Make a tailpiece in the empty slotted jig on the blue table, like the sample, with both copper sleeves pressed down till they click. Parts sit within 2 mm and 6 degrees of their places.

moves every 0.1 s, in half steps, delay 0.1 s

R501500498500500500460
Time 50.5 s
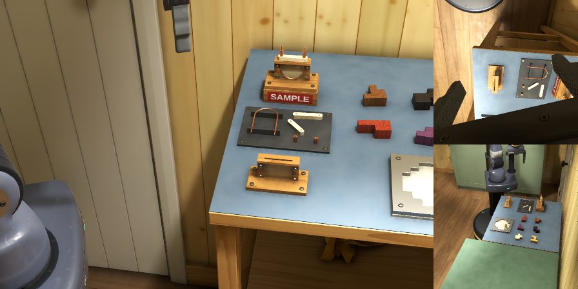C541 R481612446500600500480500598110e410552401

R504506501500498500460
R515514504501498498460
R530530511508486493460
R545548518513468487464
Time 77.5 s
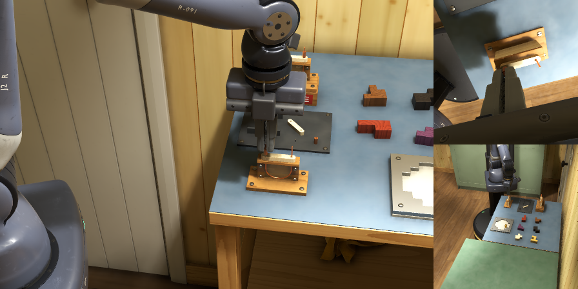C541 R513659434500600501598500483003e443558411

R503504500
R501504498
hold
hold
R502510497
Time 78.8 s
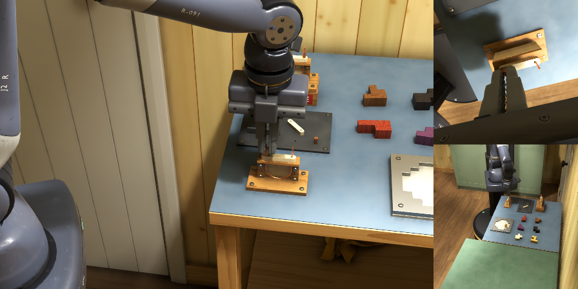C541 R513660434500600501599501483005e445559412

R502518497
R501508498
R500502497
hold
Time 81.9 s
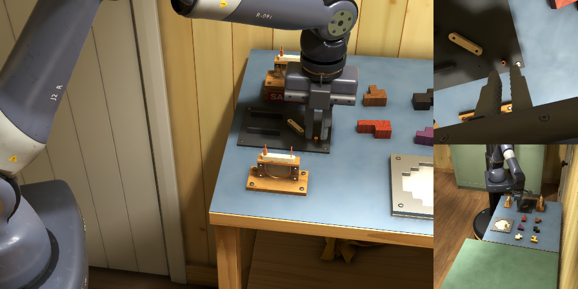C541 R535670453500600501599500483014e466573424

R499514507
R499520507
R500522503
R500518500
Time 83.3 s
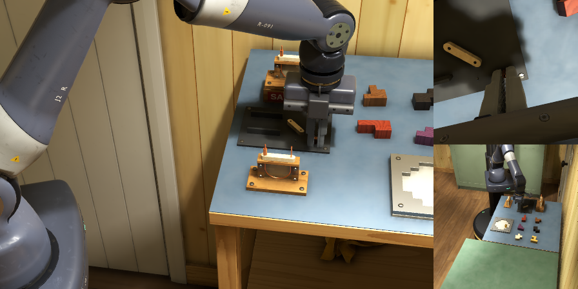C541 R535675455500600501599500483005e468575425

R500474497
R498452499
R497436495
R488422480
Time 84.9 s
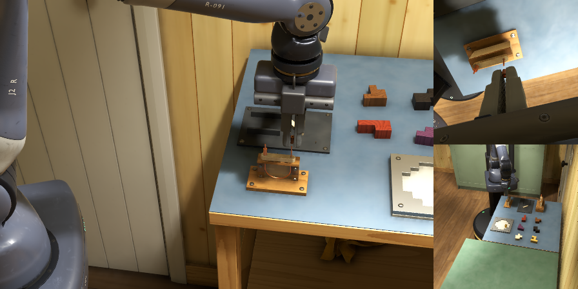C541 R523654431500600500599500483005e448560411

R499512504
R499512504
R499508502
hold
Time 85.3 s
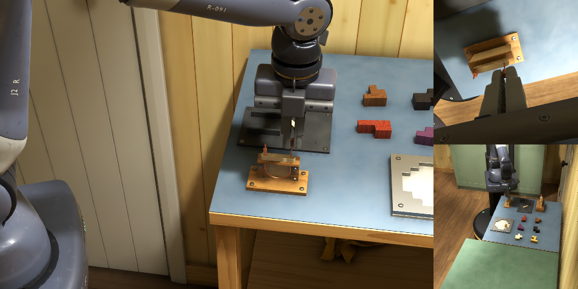C541 R523656432500600500599500483005e449560412

R498504499
hold
R498506499
hold
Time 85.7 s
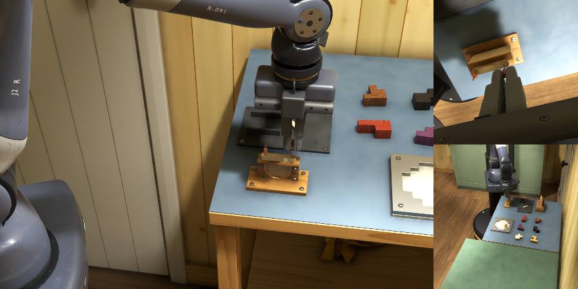C541 R523657432500600501599500483005e450561412

hold
R496504499
hold
hold
R496496499
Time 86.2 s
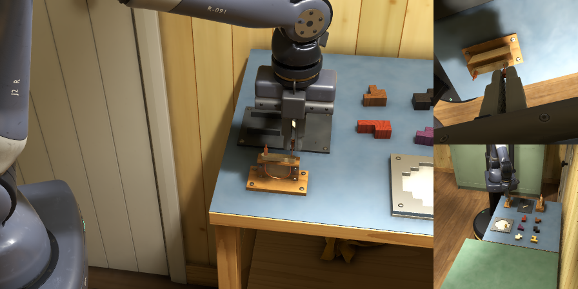C541 R523657432501600501599500483005e450561412

R496490499
R498484496
R499484494
R498490496
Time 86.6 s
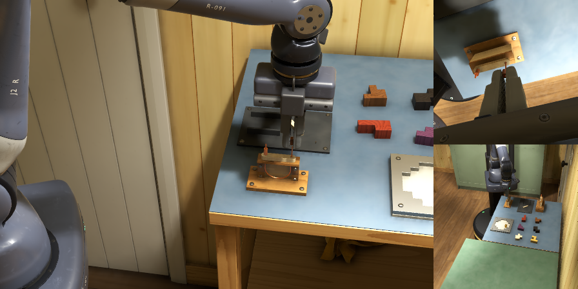C541 R522655431500600500599500483005e449560411

hold
R498498499
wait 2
R502506501
R503514502
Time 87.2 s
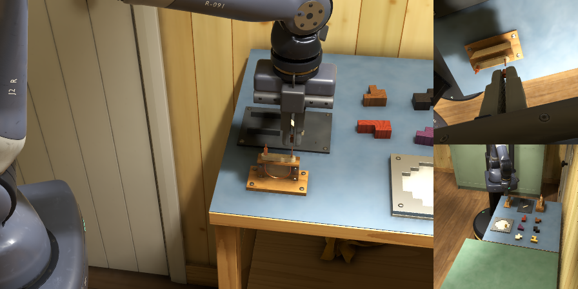C541 R522654431500600500599500483005e448560411

R500514503
R498508499
R498504499
R498504499
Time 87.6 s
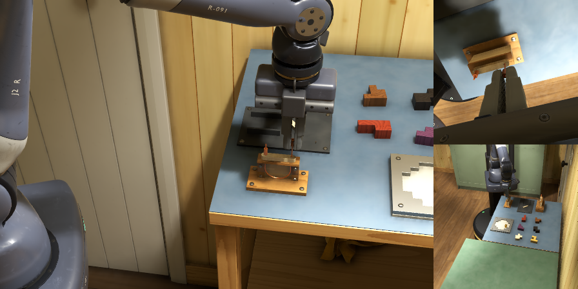C541 R523657432500600500599500483005e450561412

R498504499
R498502499
hold
hold
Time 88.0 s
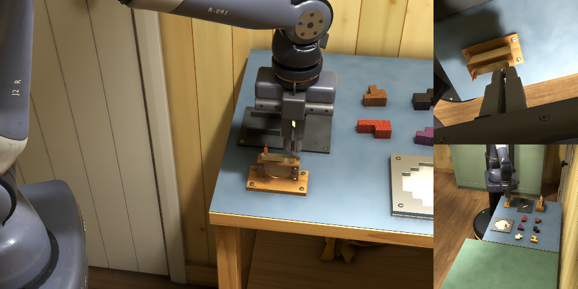C541 R523658432500600501599500483005e450561412

R498512499
R498522499
R500518500
R500510500500500500510
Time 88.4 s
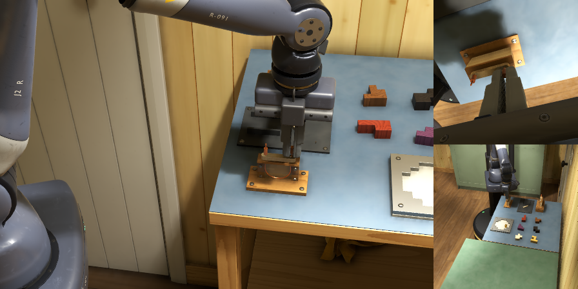C541 R523661432500600500599500483005e451561412

R498506499500500500505
hold
R498498499
hold
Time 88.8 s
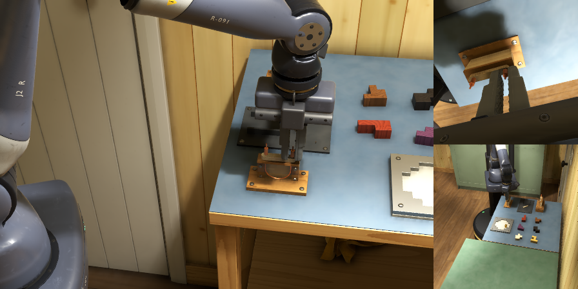C541 R523662432500600500599500483010e452562412

R499490502
R499482502
R499484502
R500490500
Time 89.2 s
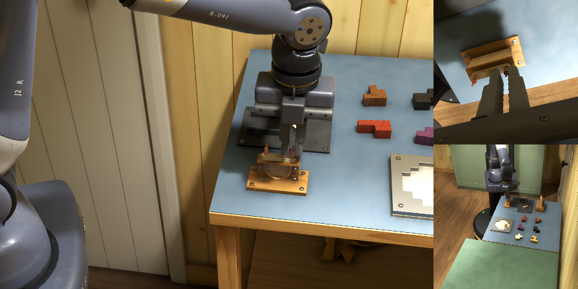C541 R523659432500600500599500483010e451561412

hold
hold
R498500499500500500497
hold
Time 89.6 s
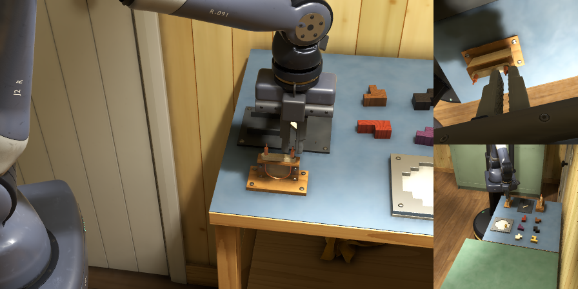C541 R523659432500600500599500483008e451561412

hold
R497502498
R496504499
R497504500
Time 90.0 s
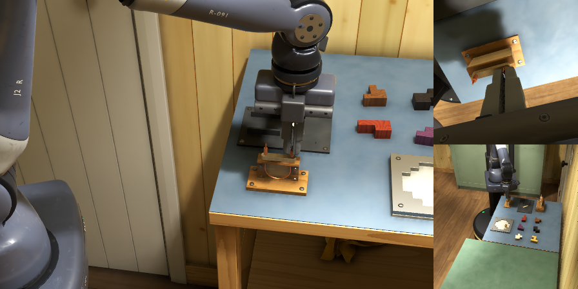C541 R523659432500600500599500483003e451561412

R497504500
hold
hold
R496510499
R493516499
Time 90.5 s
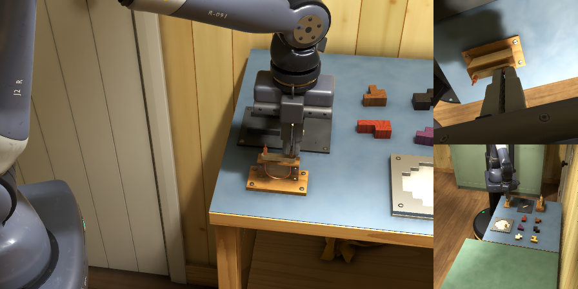C541 R523660432500600500599500483003e451561412

R490522500
R489528501
R487534500500500503500
R487538500
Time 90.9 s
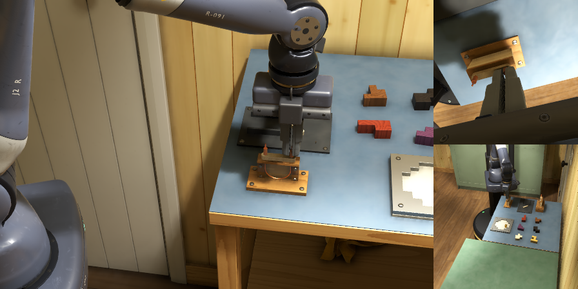C541 R523660432502600501598498483004e450561412

hold
hold
R490528500
R493516499
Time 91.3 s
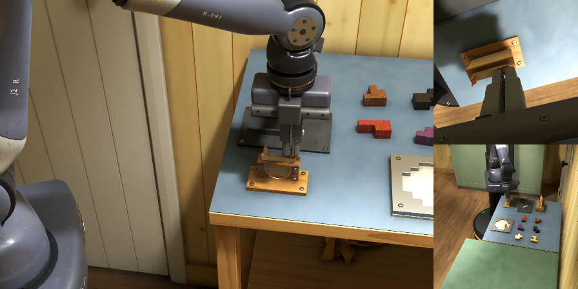C541 R523660432503600501598497483004e450561412

R496508499
R497502500
hold
hold
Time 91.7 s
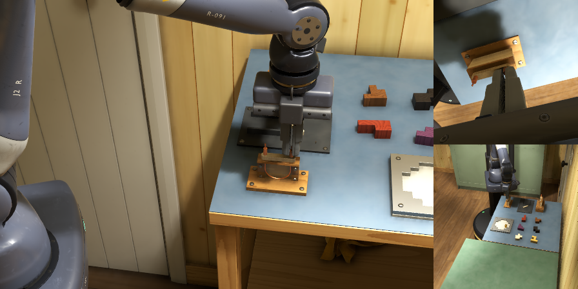C541 R522660432501600501598499483003e450561412

R497502500500500500510
hold
R498502499
hold
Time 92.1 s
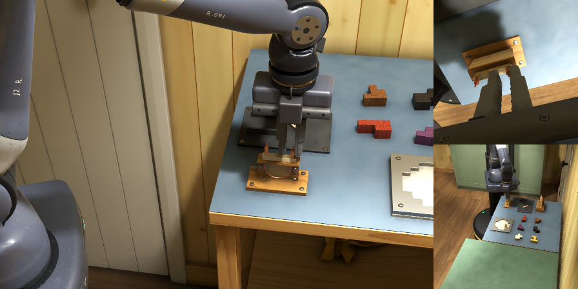C541 R522660432501600500598499483013e450561412

R498498499
R498486499
R498468499
R496438499
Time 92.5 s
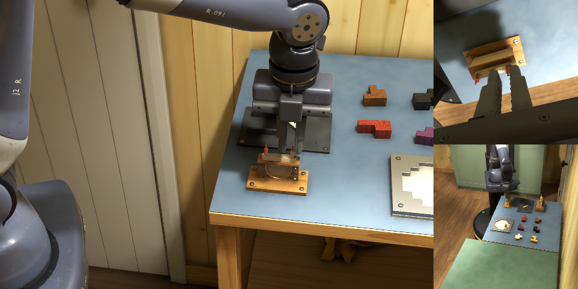C541 R522658432501600500598500483013e450561412

R492414501500500500540
R478406503500500500540
R468414502500500500540
R469436504502500501540
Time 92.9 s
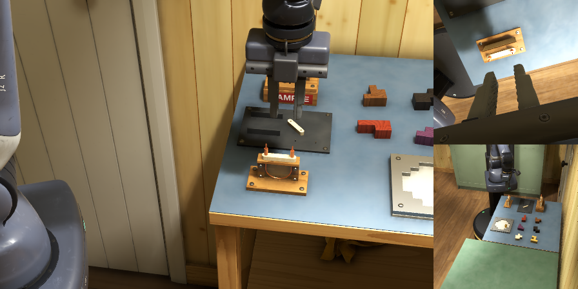C541 R519640433501600501598499483028e442557410

R476460504500500503540
R488484503499500502540
R496496499500500500540
R498500499500500500540
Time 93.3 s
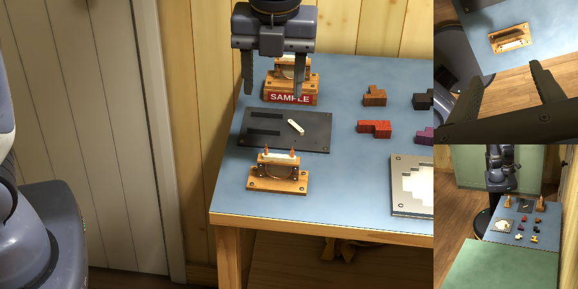C541 R515633434500600500598500483064e436555409

R500500497500500500540
R500500500500500500533
hold
hold
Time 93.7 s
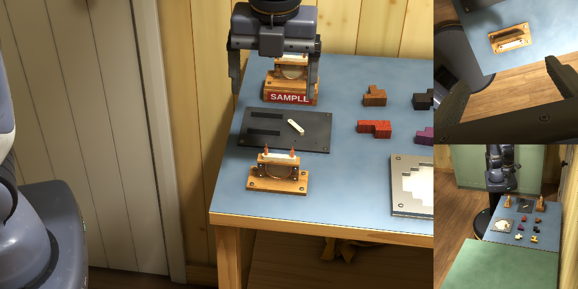C541 R515633434500600500598500483100e436555409

hold
hold
hold
hold
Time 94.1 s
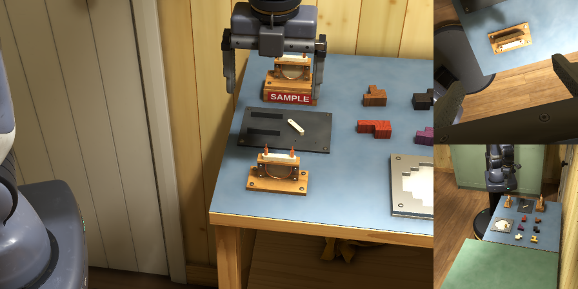C541 R515633434500600500598500483110e436555409

hold
hold
hold
hold
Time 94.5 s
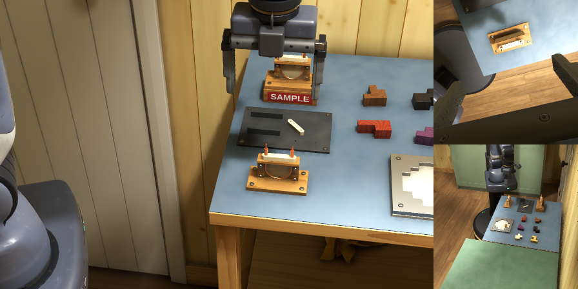C541 R515633434500600500598500483110e436555409

done
